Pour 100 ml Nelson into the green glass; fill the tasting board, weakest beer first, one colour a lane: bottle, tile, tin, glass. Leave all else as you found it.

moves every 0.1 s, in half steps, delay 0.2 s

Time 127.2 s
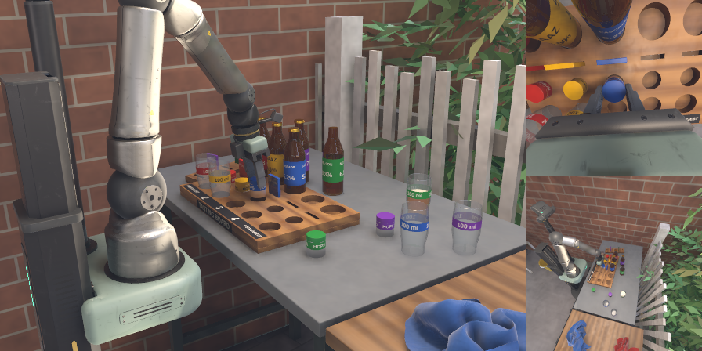C518 R490615572515599508549500413040e441497512

hold
R501502498
R501508498499500502500
R500510500499500504500
R502510501
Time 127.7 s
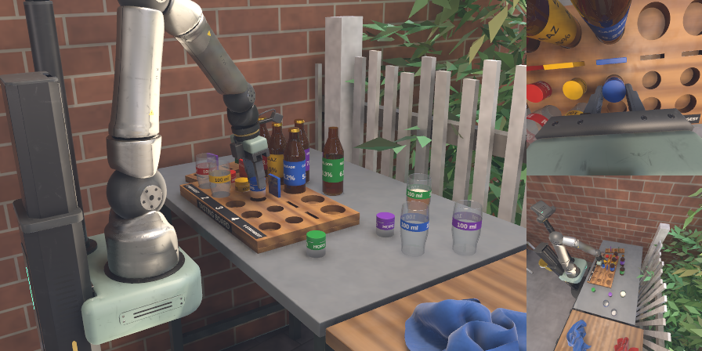C518 R490616572515599508549500413040e442497512

R500510500
R500510500
R500510500
R500510500
R500510500
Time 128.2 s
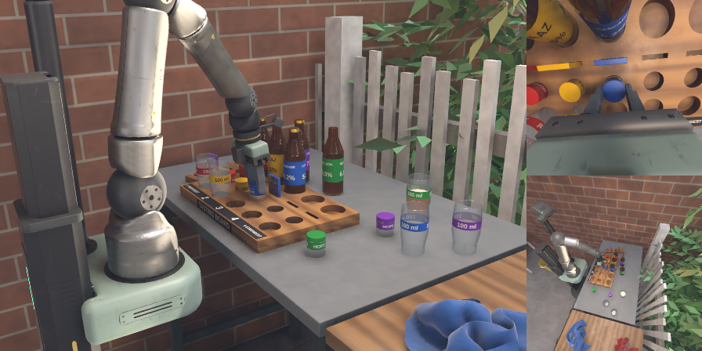C518 R490618572513599507549500413040e444498514

R500510500
R500508500
R500508500
R500508500
hold
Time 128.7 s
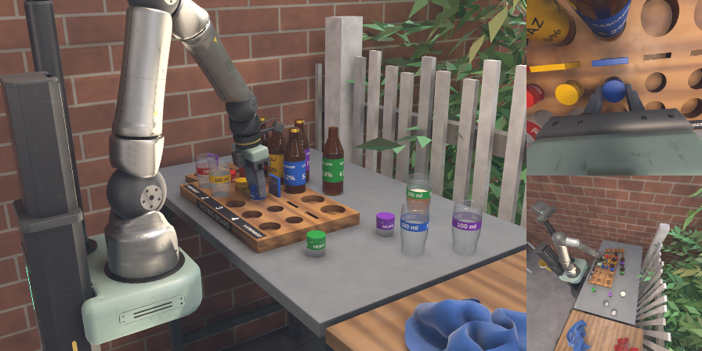C518 R490621572513599507549500413040e445499516

hold
R500500500500500500510
hold
hold
hold
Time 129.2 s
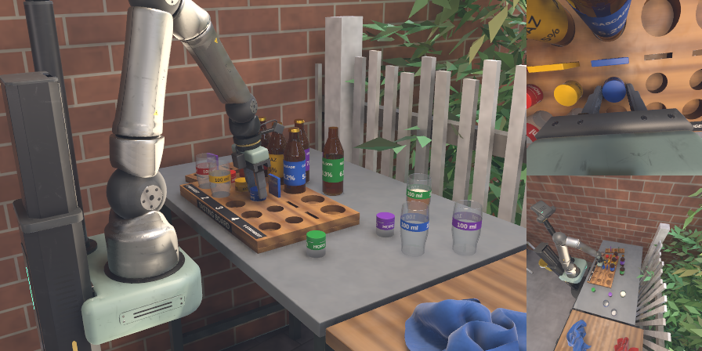C518 R490622572514599508549500413050e446499516

hold
hold
R500498500
R500484500
R500468500
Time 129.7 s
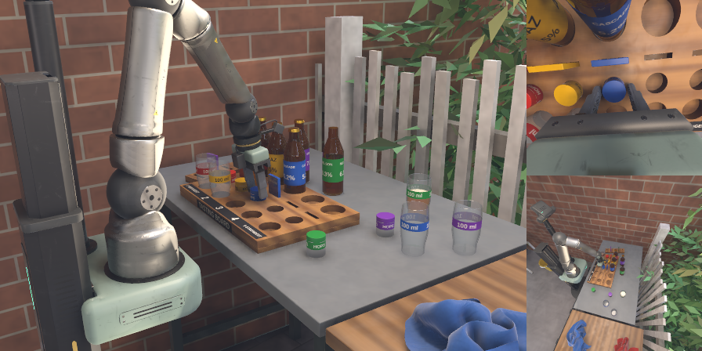C518 R490622572514599508549500413050e446499516

R507462492
R521464480
R542464461499502502500
R559462444499506502500
R573466434499512504500
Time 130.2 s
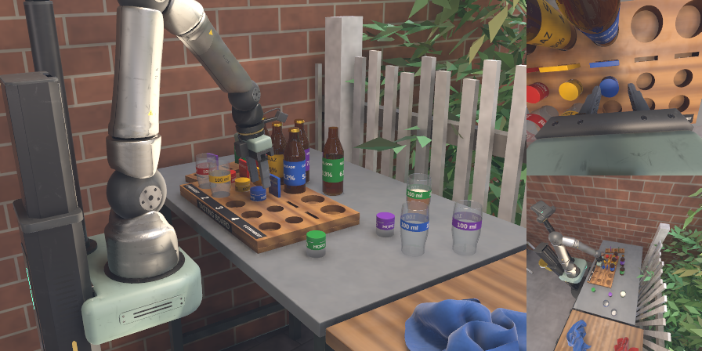C518 R494613569513599508549500413050e442497512

R579472430499516504505
R585480433498518506500
R585484433496520505507
R586492435496520505500
R586494435498520506507
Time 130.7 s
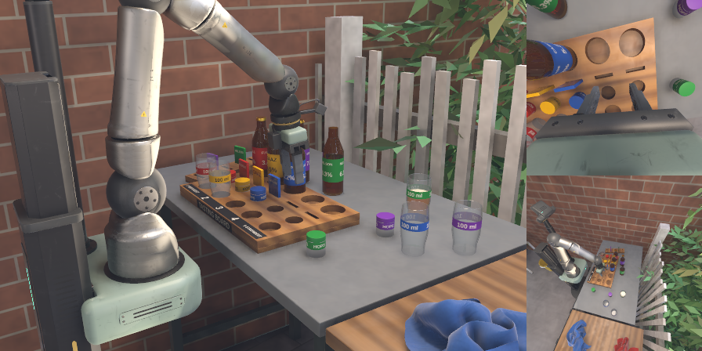C518 R512606552511599505539501408055e443497508

R587494433498518506500
R586494431499518504506
R584492430499520504500
R583490432498520506500
R583488432498518506500
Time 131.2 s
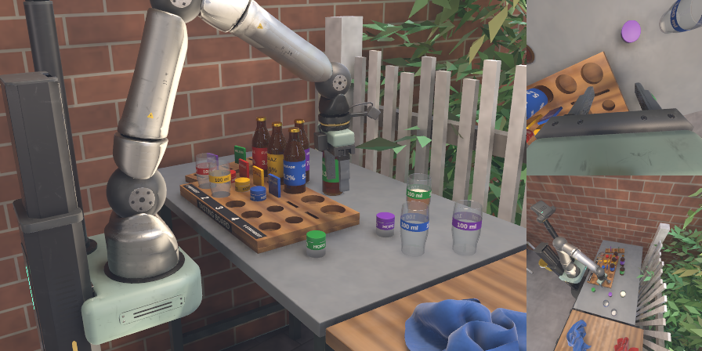C518 R538603532505600502519500402075e457500510

R583488432499518504500
R582486434499516504500
R581484437499514504500
R573486447499508502500
R557492458500504500500
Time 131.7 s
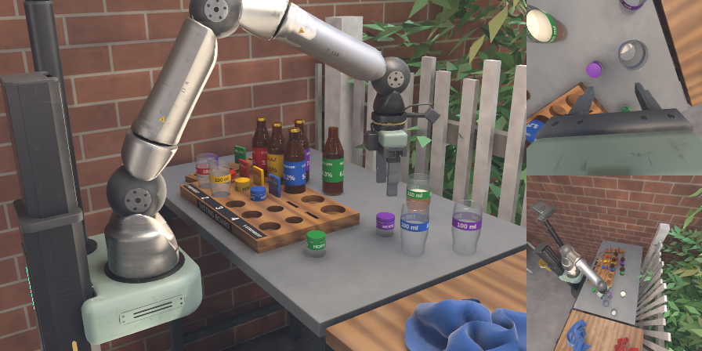C518 R561600513500600500503500400075e475507510

R534502475
R515510489
R505508498
hold
hold
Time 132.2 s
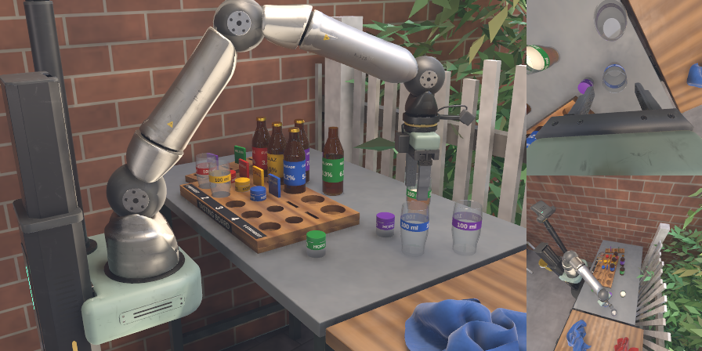C518 R572599505499600500500500400075e486514508

hold
hold
R498518499
R497538497501500498500
R498554499
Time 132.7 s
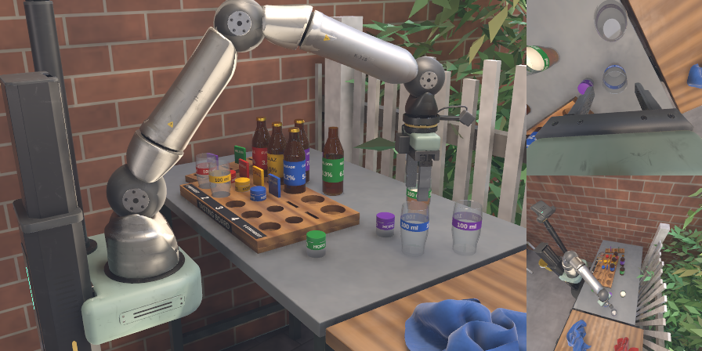C518 R572600505500600500500500400075e486514508

R498558499
R500556500
R500546500
R500536500
R500528500
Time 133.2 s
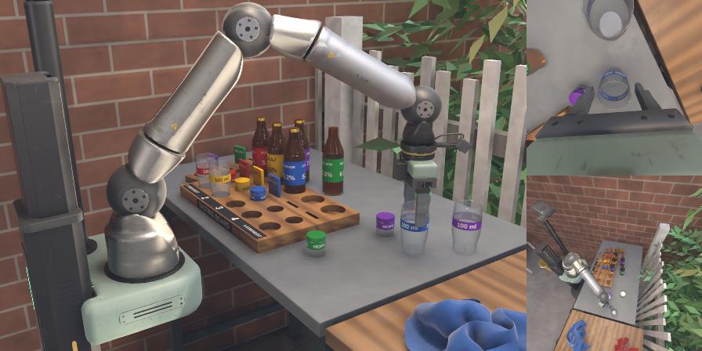C518 R572614505500600500499500400075e489516508

R500516500
hold
hold
R500498500500500500476
hold
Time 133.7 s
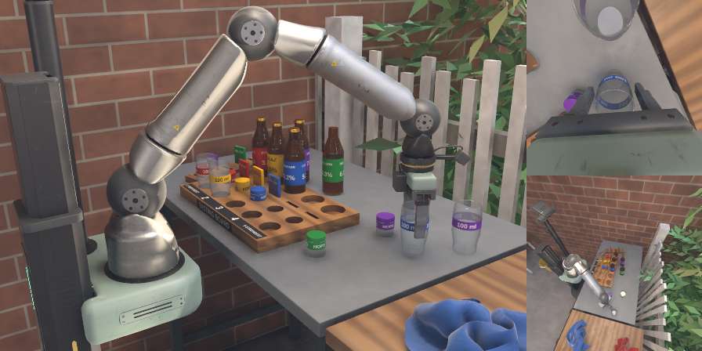C518 R572619505500600500500500400075e492518509

R500500500
hold
hold
hold
R495490502
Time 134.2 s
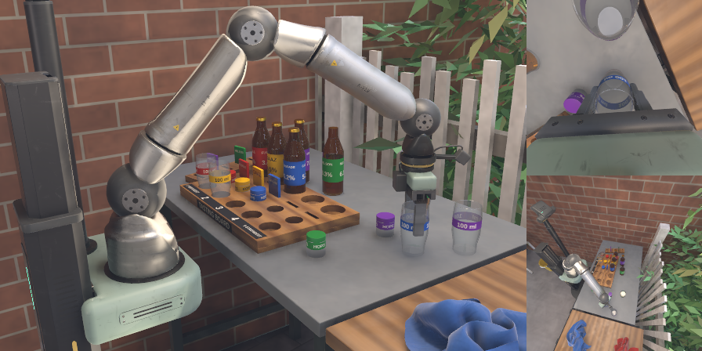C518 R572619505500600500500500400056e492518509

R487478506
R463470513
R437468524
R416466533
R406468540
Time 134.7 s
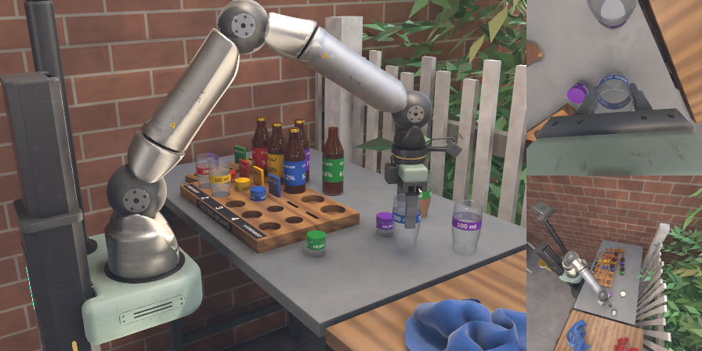C518 R568615506500600500500500400056e487515509

R404472546
R405474550
R406478553
R405480555
R405484555
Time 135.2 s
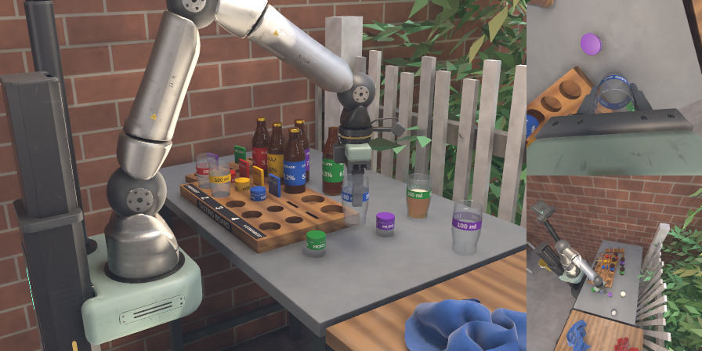C518 R543607518501600500500500400056e465503510

R404486552
R403490550
R401492549
R401496549
R403498550
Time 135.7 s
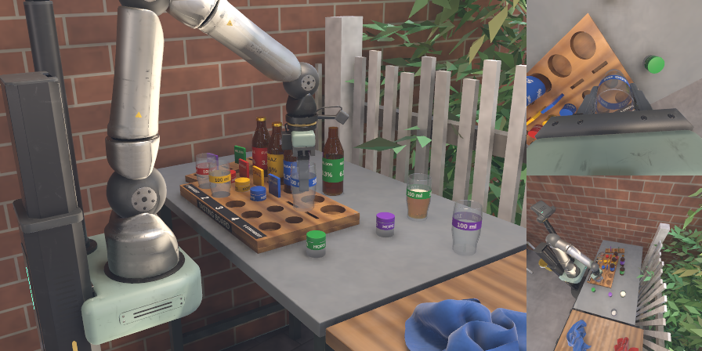C518 R514603534501600500499500400056e444497506

R407502556
R411504561
R418506571
R427510576
R441516571
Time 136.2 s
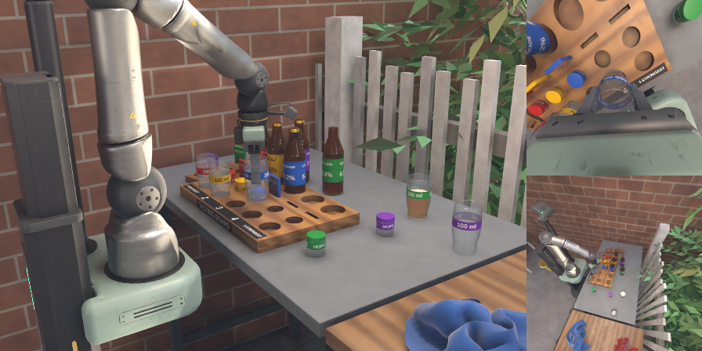C518 R488603549501600499500499400056e430496500

R457520558
R477524536
R492526514
R499516502
hold
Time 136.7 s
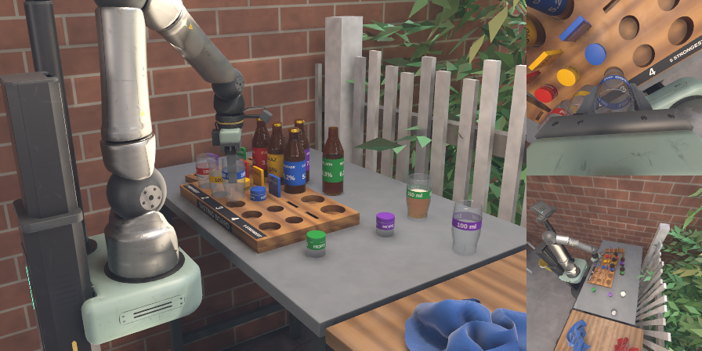C518 R476608564501600499499499400056e433496504

hold
hold
hold
R500500500
R502502501
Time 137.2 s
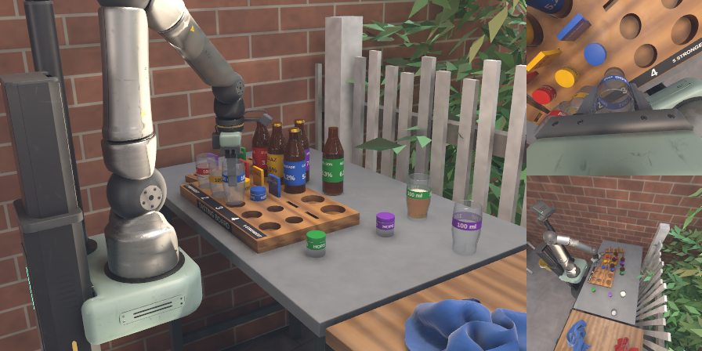C518 R476610564500600500500500400056e434496506

R503506499
R503508499
R500510500
R500510500
R500508500
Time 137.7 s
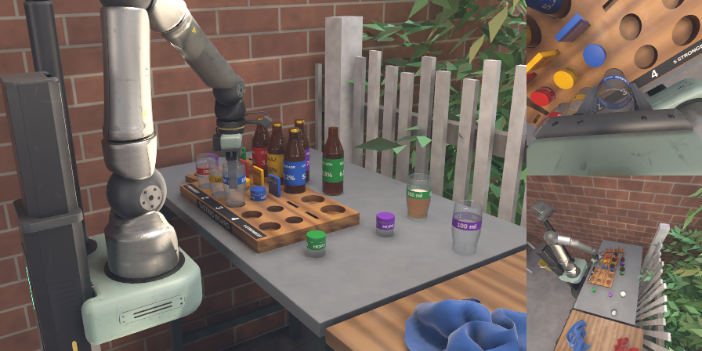C518 R476612564500600500500500400056e435496506

R500508500
R500510500
R500510500
R500508500
R500508500
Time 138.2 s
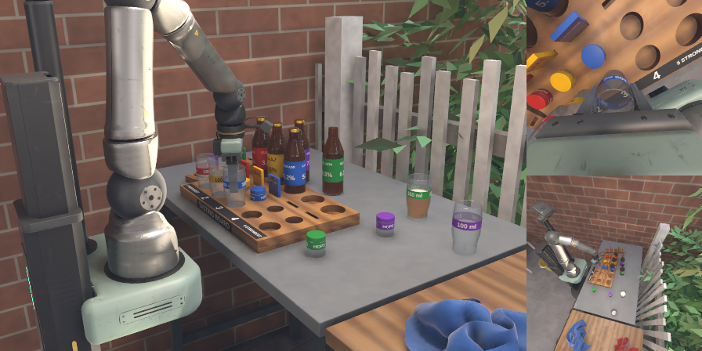C518 R476614564500600500500500400056e436497508

R500508500
hold
hold
R500500500500500500511
hold
